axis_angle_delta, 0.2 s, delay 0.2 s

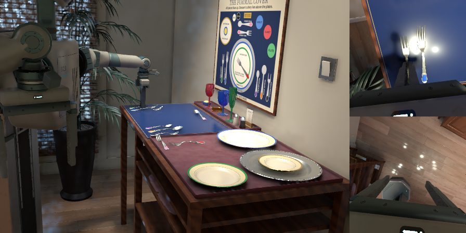R 274 -550 222, 0 0 -100, -77 -64 0, 128. L 223 890 19, 0 0 -100, 40 -92 0, 7. Base. Camera 625 -1240 532, -9 96 -26, 99 11 4

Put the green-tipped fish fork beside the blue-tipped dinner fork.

right position: 0.0 0.0 0.0; rotation: 0.94 0.35 0.00 0.1
left position: 0.0 0.0 0.0; rotation: -0.63 -0.74 0.22 0.1; gripper: 2.8
base: 0.0 0.0 0.0
